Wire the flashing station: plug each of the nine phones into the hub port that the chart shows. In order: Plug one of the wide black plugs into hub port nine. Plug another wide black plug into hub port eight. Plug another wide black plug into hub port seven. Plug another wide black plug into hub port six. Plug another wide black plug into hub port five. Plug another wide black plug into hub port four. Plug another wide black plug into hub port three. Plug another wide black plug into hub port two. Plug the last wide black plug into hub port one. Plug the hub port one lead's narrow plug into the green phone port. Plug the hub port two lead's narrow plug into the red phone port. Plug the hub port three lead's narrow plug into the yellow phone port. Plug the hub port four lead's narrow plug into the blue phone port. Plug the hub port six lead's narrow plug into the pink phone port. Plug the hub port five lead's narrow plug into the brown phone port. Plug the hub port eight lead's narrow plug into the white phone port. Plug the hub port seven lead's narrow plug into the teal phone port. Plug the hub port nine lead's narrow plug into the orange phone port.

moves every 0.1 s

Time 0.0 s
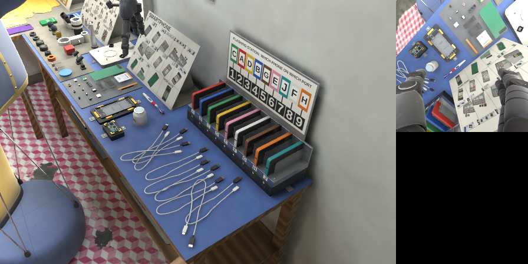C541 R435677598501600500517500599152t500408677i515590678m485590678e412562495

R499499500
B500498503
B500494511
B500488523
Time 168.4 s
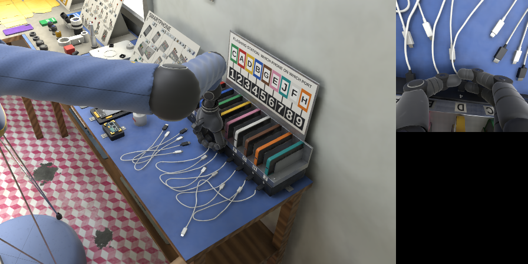C541 R512741513503600504434499576000t500487659i515501658m485517662e484609416

R504498504
R503499503
R503499503
hold
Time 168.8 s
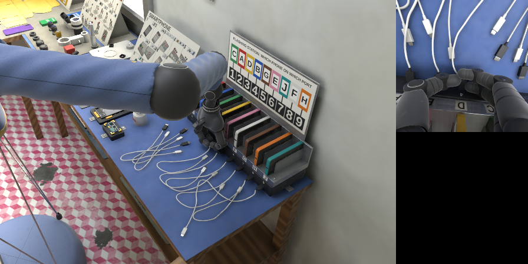C541 R513741514503600504434499576000t500487659i515501658m485517662e484609417

R503498503
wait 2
R501498502t500515490i500494496m500483491
R499498501500501499500t500508494i500502499m500488494
R499498501499501498500t500498498i500513502m500497497
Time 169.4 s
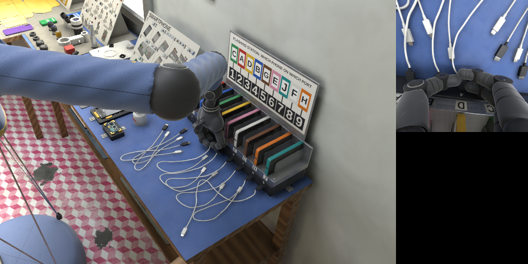C541 R513741514503600504435499576000t500487659i515502658m485517662e484609416

R499498501497500498500t500493499i500517502m500502498
Rt500492500i500517503e501496508
Ri500510501m500503499
Rt500498500i500503500
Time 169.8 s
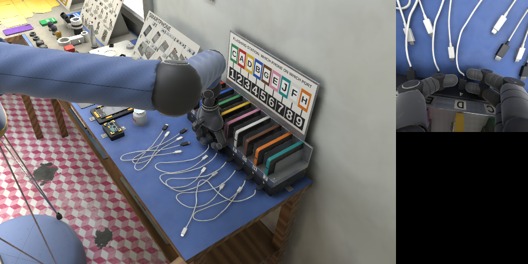C541 R513741514505600501435502576017t500479659i515519660m485519660e484608418

Rm500501500
R497496500t500499500i500501500m500501500
R490489500500502500500
R481482500500505500500
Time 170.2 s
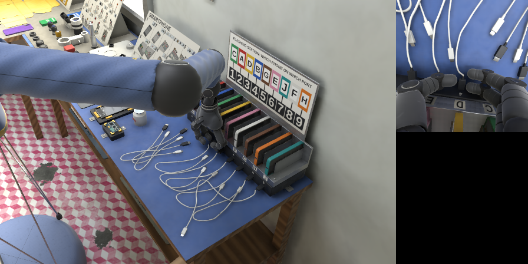C541 R512740514505600501435502576019t500479658i515520660m485520660e484608417

R468485503501510500500
R457493507501515500500
R454499508500517501500e501504503
R457500509501515501500e502503505
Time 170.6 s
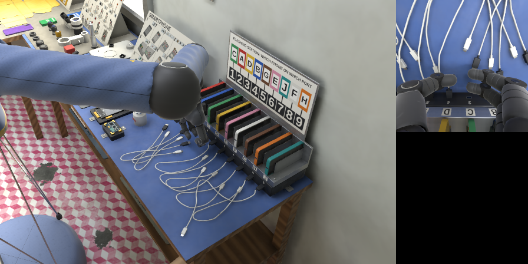C541 R496736516506600502451501587019t500478658i515520660m485520660e484608416

R465502508501510501500
R472504506500506501500
R484503503
hold
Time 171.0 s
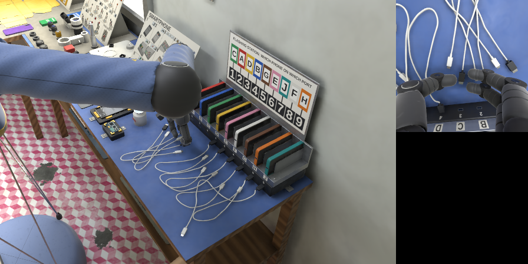C541 R485738518505600502461500592019t500478658i515520660m485520660e484609418

hold
R499499500
hold
hold
R499508500500499501500
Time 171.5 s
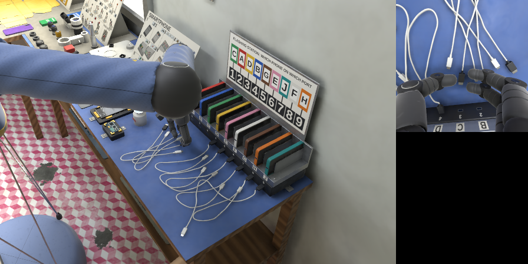C541 R485738518505600502460500592019t500478658i515520660m485520660e484609418

R500517500
R500518499500499501500
R499514500
R498508500500500500500
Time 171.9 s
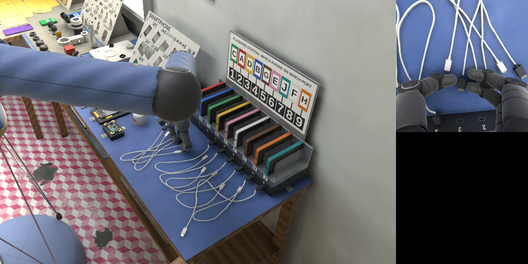C541 R485745518503600501459500591019t500478658i515520660m485520660e484613419

R498504500
R499502500m500501501
hold
Rm500502502
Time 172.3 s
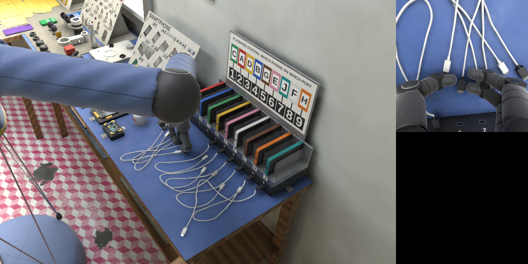C541 R485746518503600502459499591019t500478658i515520660m485519659e484614419

hold
hold
R498499500t500502499i500498499m500500501
R498497499t500504498i500497499m500499500
R499497497t500506497i500495498m500497499e500498499
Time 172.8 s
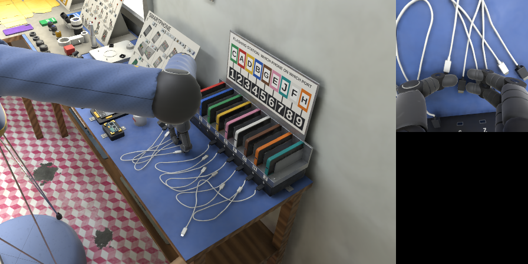C541 R485746518503600502459499591015t500481657i515519659m485519659e484614419

R500498495t500499501i500500501m500500501e500496499
R500499495e499500496
R500499497t500497502e499503496
R500501498m500501501e500501500
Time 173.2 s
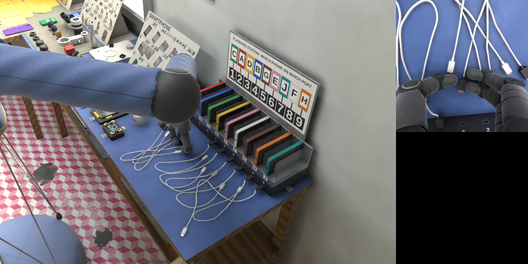C541 R486746516503600502459500591017t500479658i515519660m485519660e484613418

R499502500e500504499
Re500502500
R499500500
hold
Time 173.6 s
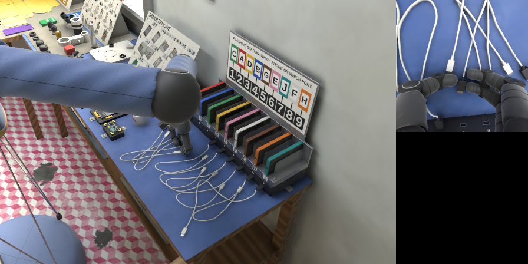C541 R486746516503600502459500591016t500480658i515519660m485519660e484613418

Rm500501500
Rt500502500i500499500m500499500
Rt500505500i500495500m500495500
hold
Rt500504500m500495500
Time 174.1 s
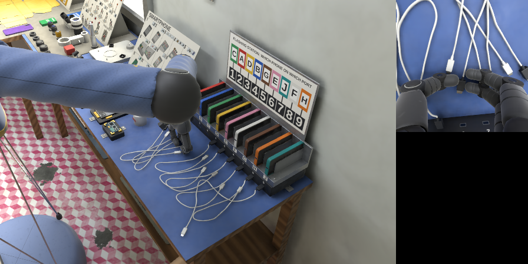C541 R486746516503600502459499591010t500483658i515515660m485517660e484613418

Rt500498500i500495500m500500499
Rt500498500m500500499
Ri500495500
Ri500495500
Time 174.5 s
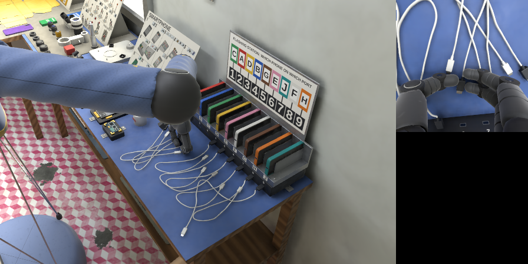C541 R486747516503600502459499591009t500482658i515511660m485517660e484613418

hold
Ri500495500
Ri500495500
Ri500495500
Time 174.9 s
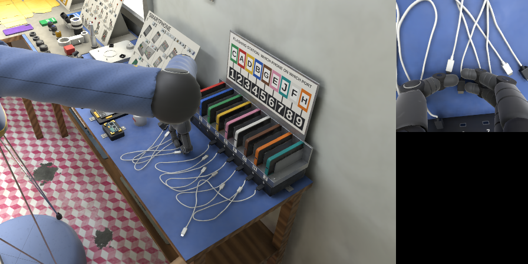C541 R486746516503600502459499591007t500482658i515506660m485517660e484613418

Rt500503499i500499499m500498500
Rt500507497i500498498m500496498
Rt500510495i500495496m500493497
Rt500509496
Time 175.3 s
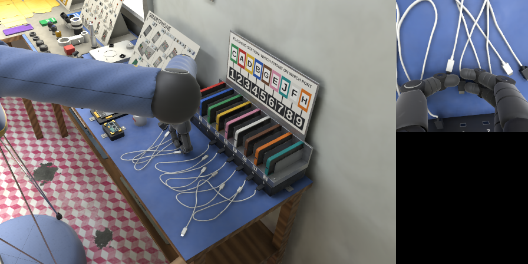C541 R486747516503600502459499591004t500484658i515505659m485517659e484613418

hold
Rm500492497
Rt500508496i500494497
hold
hold
